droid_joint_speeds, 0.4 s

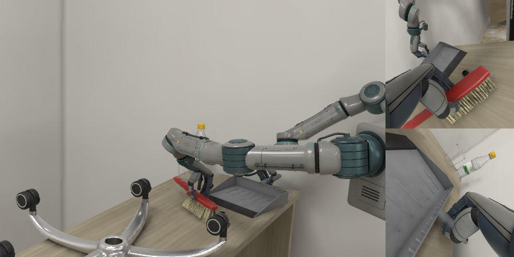R joints 112 5 39 77 65 47 -129, 661 -34 47, 7 -30 -95, 96 28 -1, 17, tips 15 29 122, 20 61 122, 4 61 123, -12 61 119, -28 58 108. L joints 79 46 96 50 -28 -103 -61, 600 307 61, -1 3 -100, 6 100 3, 31, tips 15 -19 122, 21 -65 123, 4 -65 123, -12 -65 119, -28 -62 108. Torso joints 732. Camera -842 1262 706, 82 -52 -23, -52 -85 5

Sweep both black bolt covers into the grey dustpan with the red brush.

[0.00, 0.00, 0.00, 0.00, 0.00, 0.00, 0.00, 0.98, 0.000, 0.000, 0.000, 0.000, 0.000, 0.000, 0.000, 0.000, 0.000, 0.000, 0.000, 0.000, 0.000, 0.000, 0.000, -0.08, 0.15, 0.05, 0.57, -0.33, 0.62, 0.39, 0.83, 0.002, -0.010, -0.003, -0.002, 0.007, -0.001, 0.002, 0.004, 0.000, -0.001, 0.003, -0.002, 0.000, 0.000, 0.000, 0.000]
